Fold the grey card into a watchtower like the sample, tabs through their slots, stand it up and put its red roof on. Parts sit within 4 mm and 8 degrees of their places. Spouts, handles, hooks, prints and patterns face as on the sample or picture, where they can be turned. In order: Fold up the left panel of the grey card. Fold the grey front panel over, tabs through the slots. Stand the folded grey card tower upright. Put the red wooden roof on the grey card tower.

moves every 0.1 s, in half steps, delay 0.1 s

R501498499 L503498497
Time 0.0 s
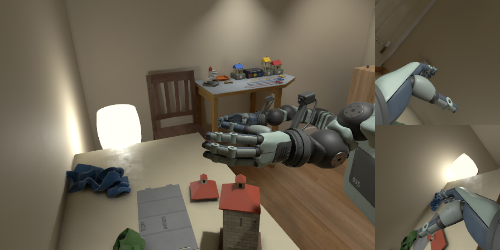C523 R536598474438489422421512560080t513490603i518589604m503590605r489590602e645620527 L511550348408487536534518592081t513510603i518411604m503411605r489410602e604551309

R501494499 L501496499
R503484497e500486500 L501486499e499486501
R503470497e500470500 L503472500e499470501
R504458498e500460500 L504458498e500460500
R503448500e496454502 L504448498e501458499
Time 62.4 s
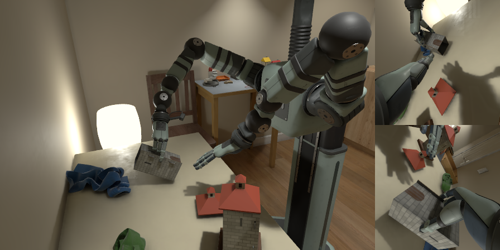C523 R470618455476596488512491401047t512497605i513578606m505537553r492535547e508538538 L524621429500600500598500481025t547413562i522380581m504371586r485380584e580518391

R510494501497510535500
R510496501498510534500
R510498501500510535500
R507500498500510535500
R507504498501508534500
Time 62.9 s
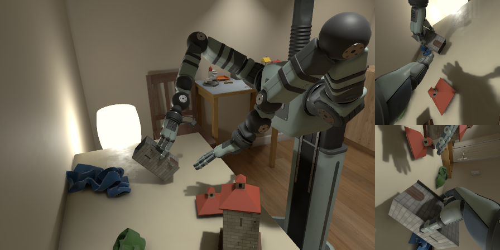C523 R471617455445583491505493400048t512497605i513578606m505538552r492536546e511533537 L524621429500600500598500481025t547413562i522380581m504371586r485380584e580519391

R506506500501508534500e495508473
R506508500503510535500
R506510500503510535500
R504510498503510535500
R503514500504510537500
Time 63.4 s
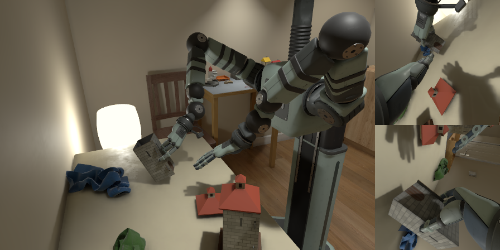C523 R472618455421561497499495400048t512497605i513578606m505538552r492536546e510534529 L524621429500600500598500481025t547413562i522380581m504371586r485380584e580518391

R501516499504510537500e488538451
R500516500504508534500
R500516500504508528500
R500512500502508524500
R500510500503506520500
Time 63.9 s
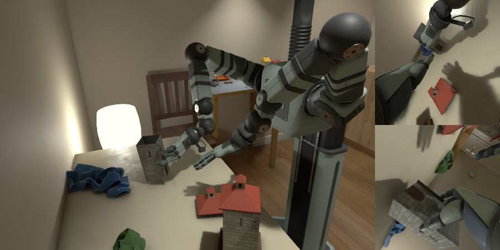C523 R471622454406534506492497400048t512497605i513578606m505538552r492536546e508543517 L524621429500600500598500481025t547413562i522380581m504371586r485380584e580519391

R501506501502502513500
R501502501500502506500
hold
R501500501500500500500
hold
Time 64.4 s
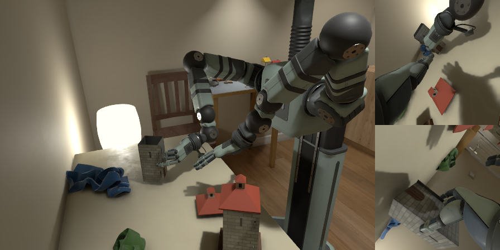C523 R471623454404524510489498401048t512497605i513578606m505538552r492536546e506550515 L524621429500600500598500481025t547413562i522380581m504371586r485380584e580519391

hold
hold
R503504503
R503512503
R501516501
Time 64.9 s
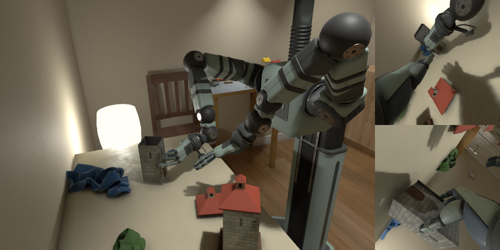C523 R471624454403524509490498401048t512497605i513578606m505538552r492536546e506549514 L524621429500600500598500481025t547413562i522380581m504371586r485380584e580519391

R501514501
hold
R501500501
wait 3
Rt501508501i500492501
R501496501t501500500i500499500
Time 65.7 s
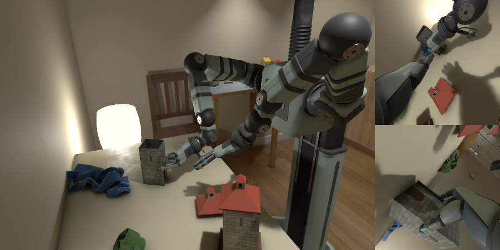C523 R471626454403524509490498401048t512497605i513578606m505538552r492536546e507551511 L524621429500600500598500481025t547413562i522380581m504371586r485380584e580519391

Rt500499500i500501500
hold
R501496501t499500500i500501500
Ri500501500
Rt500498500i500505500
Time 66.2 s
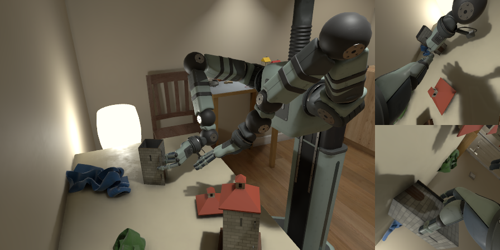C523 R471626454403524509490498401052t512494605i513581605m505538552r492536546e507550512 L524621429500600500598500481025t547413562i522380581m504371586r485380584e580519391

R504496501t500496499i500509498m500499504r500499504
R510496501t500496499i500508498m500500505
R518496501i500503499m500500505r500499504
R535490497m500500505r500499505
R551486495m500499504r500499505
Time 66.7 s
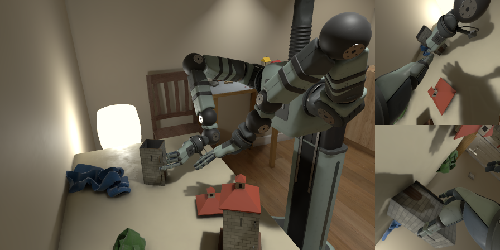C523 R474625454403524509490498401060t512490603i513589604m505538558r492534551e506552514 L524621429500600500598500481025t547413562i522380581m504371586r485380584e580519391

R549484497m500499504
R542486499
R525490499
hold
hold
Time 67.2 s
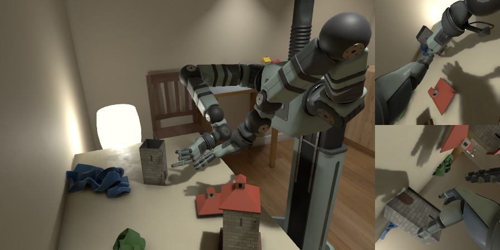C523 R484622453404525510490498401060t512490603i513589604m505536562r492534555e501565523 L524621429500600500598500481025t547413562i522380581m504371586r485380584e580519391

hold
hold
hold
R500498500
hold
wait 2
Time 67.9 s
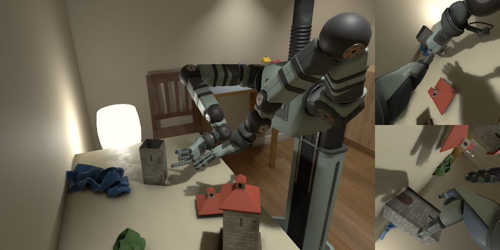C523 R483622453404525510490498401060t512490603i513589604m505536562r492534555e501564523 L524621429500600500598500481025t547413562i522380581m504371586r485380584e580519391

Lt502502501i499501502m500501501r500499498
Lt515516510i496508509m499518513r500504504
Lt518540526i493519517m499557518r502539518
Lt500563537i492525518m501583491r504574502
Lt463576533i494523513m502568462r505575469
Lt454561518r505544456
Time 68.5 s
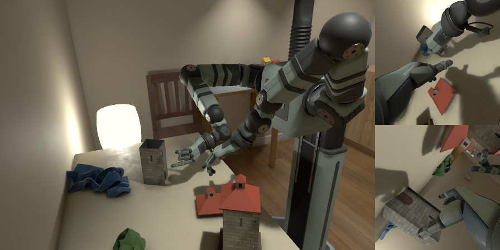C523 R483622453404525510490498401060t512490603i513589604m505536562r492534555e501564523 L524621429500600500598500481025t560461594i514401599m502446594r488441598e580519391

Lt464536504i499507503
Lt484517497i500502501m500501494
Lt490507498r500500495
Lr500499496
R511498505 L496496499494498500500t496493501i500503501
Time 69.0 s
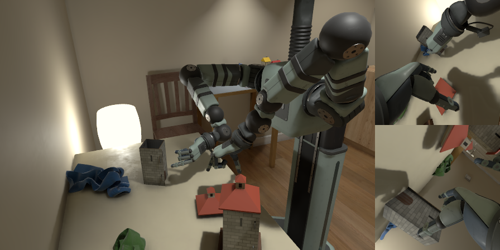C523 R483622453404525510490498401060t512490603i513589604m505536562r492534555e501564523 L524621429500600500598500481061t515510603i513411604m505463563r492467557e580519391

R530498509 L488492492482492502500t499491501i500506501
R540498518500502500500 L480488489470486502500t500492501i500509501
R541498533500506500500 L476486488468484502500t500495500i500509500
R535498541499508501500 L474484487466484504500t500495500i500505499
R533498544499508501500 L475486482465484503500t500498500i500501499
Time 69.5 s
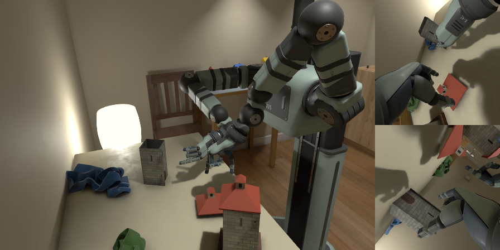C523 R491622458404525512487498401060t512490603i513589604m505536562r492534555e500573528 L519618425500598479600498491044t513500605i513424607m505463563r492466555e574512406

R528498540500508500500 L475488482465484503500t500487500i500504500m500500499r500500499
R522498535500508500500 L475490482466484504500t500499500i500499500r500501500
R514498524 L481502485473486502500t500494500i500506500
R507500510 L489522482483492501500t500504499i500498499r500500501
L497526486492496500500t500503500
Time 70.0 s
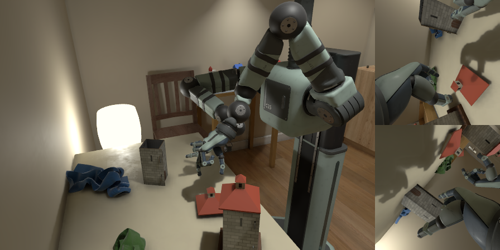C523 R497622467405525517481498402060t512490603i513589604m505536562r492534555e500579534 L513617420503588452600500505035t513493605i513428606m505463562r492467555e565512432

hold
L503502497i500499500
hold
hold
hold
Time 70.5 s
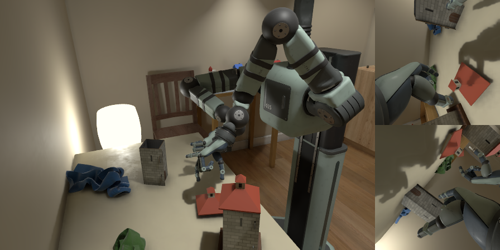C523 R497622467405525517481498402060t512490603i513589604m505536562r492534555e500579534 L512620418503587450600500506040t513497605i513425605m505463562r492466556e561515434

L501500501
hold
hold
L503498500
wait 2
L503516494i500502500
L503534491t500496500i500505500
L501536490i500505500
L503530491i500505500
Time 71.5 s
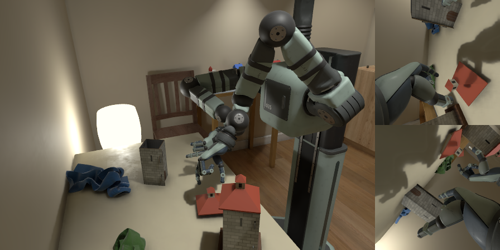C523 R497622467405525517481498402060t512490603i513589604m505536562r492534555e500579534 L512623417503587450600500506038t513496605i513427605m505463562r492466556e559517434

L504526493t500497500i500505500e475526485
R504498498 L503524494t500497500i500505500e475526480
L501514496t500497500i500505500e485516486
Lt500497500i500505500
Lt500496500i500505500
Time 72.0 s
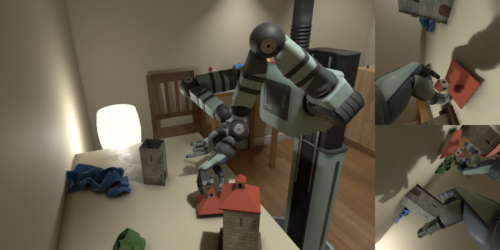C523 R497622467405525517481498402060t512490603i513589604m505536562r492534555e500579533 L512630415503587450600500506029t513491605i513435605m505463562r492466556e553523432

Lt500496500i500505500m500500501
Lt500496500i500505500
Lt500495500i500505500
Lt500495500i500505500
Lt500495500i500505500
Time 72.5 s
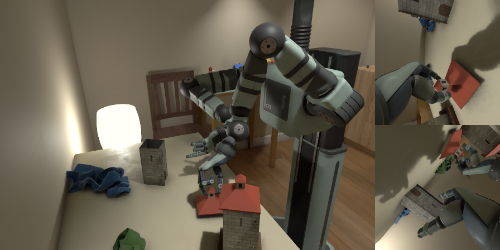C523 R497622467405525517481498402060t512490603i513589604m505536562r492534555e500580533 L512630415503587450600500506020t513485605i513442605m505463563r492466556e553523432

Lt500495500i500505500
Lt500495500i500505500
Lt500494500i500506500
Lt500494500i501506500
Lt500494498i501507497m500500499r500500499
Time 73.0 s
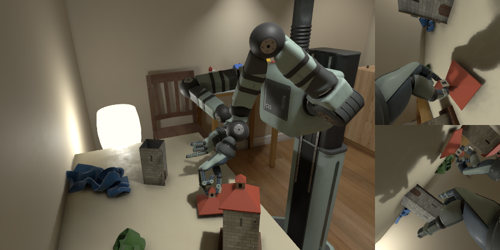C523 R497622467405525517481498402060t512490603i513589604m505536562r492534555e500580533 L512630415503587450600500506010t513479605i513448606m505463563r492466556e553523432

Lt501483495i503517493m500500497r500500498
Lt503473489i505525487r500500497
Lt503472488i505525487m500500497
Lt503471488i505527486m500500497r500500498
Lr500500498
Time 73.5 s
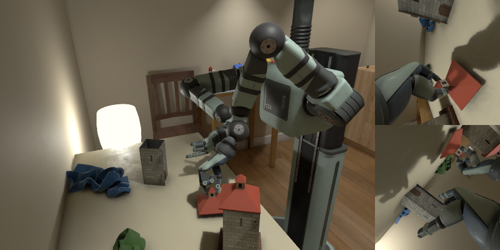C523 R497622467405525517481498402060t512490603i513589604m505536562r492534555e500580533 L512630415503587450600500506007t513477604i513450605m505463560r492466553e553523432

L503496500m500500497r500500498
L501476501500502500500r500500498
L500454503500506500500
L493440510500514500500m500500498r500500498
L486436517500524500500
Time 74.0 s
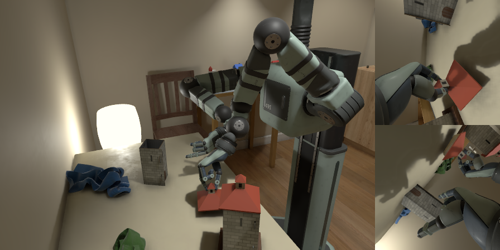C523 R497622467405525517481498402060t512490603i513589604m505536562r492534555e500580533 L512625416502587450600500504007t512476604i514450605m505463556r492466550e557519430

L481438520500532500500
L477442522500536500500t505472488m500500498r499499498
L475448523500536500500
L475448526500538500500
L474452528500538500500
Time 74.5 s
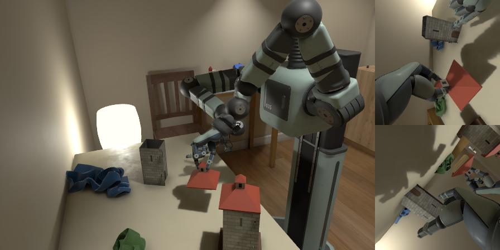C523 R497622466405525517481498402060t512490603i513589604m505536562r492534555e500580533 L506610421488586451597500475007t513476604i514450605m505463553r491465548e571510420

L474454528501536501500t504472489r500499499
L470458529501536501500
L468460531500538500500
L468464531500538500500
L467466532500536500500
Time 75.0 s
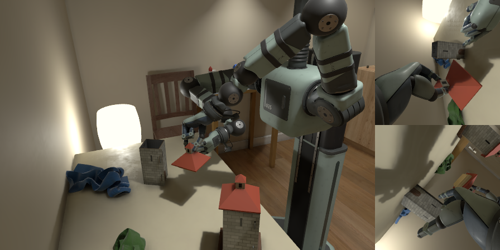C523 R497622466405525517481498402060t512490603i513589604m505536562r492534555e500580533 L497598429472587459582500443007t513476604i514450605m505463553r491464546e578508410

L466468534500536500500
L466468534500538500500
L466468534500538500500
L467468532500536500500
L467468535501536501500
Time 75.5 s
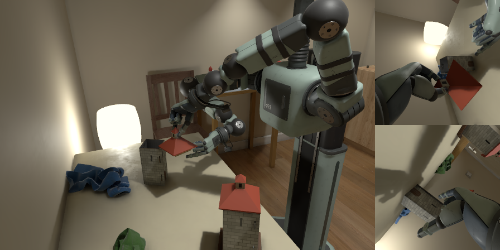C523 R497622466405525517481498402060t512490603i513589604m505536562r492534555e500580533 L487589438459587471558500419007t513476604i514450605m505463553r491464546e576511406

L467470532501536501500
L468476531500536500500
L468482531500536500500
L470490529500536500500
L471498528501538501500
